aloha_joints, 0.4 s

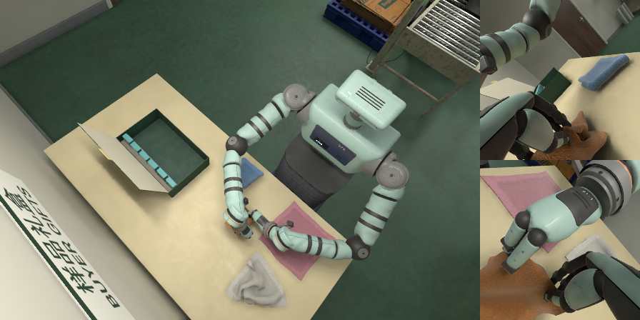R joints 73 26 -52 67 107 -98 -12, 555 -47 82, 0 -31 -95, 0 95 -31, 4, tips 17 30 104, 22 48 105, 4 47 104. L joints 58 31 -51 87 109 -61 -28, 479 -46 82, -1 -31 -95, 0 95 -31, 1, tips 8 -33 103, 19 -45 105, 3 -49 105. Torso joints 238. Base. Camera 766 26 1257, -34 -23 -91, -69 72 7
[1.020, 0.540, -0.890, 1.527, 1.906, -1.058, -0.481, 0.01, 0.008, -0.033, 0.103, 0.019, -0.045, 0.105, 0.003, -0.049, 0.105, 1.276, 0.453, -0.899, 1.165, 1.866, -1.712, -0.216, 0.05, 0.017, 0.030, 0.104, 0.022, 0.048, 0.105, 0.004, 0.047, 0.104, 0.238, 0.000, 0.000, 0.000]

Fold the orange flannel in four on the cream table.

[0.979, 0.577, -0.877, 1.543, 1.915, -1.061, -0.518, 0.00, 0.016, -0.058, 0.091, 0.016, -0.029, 0.097, 0.004, -0.040, 0.101, 1.278, 0.393, -0.904, 1.104, 1.830, -1.674, -0.241, 0.00, 0.017, 0.058, 0.090, 0.016, 0.031, 0.097, 0.004, 0.039, 0.100, 0.238, 0.000, 0.000, 0.000]
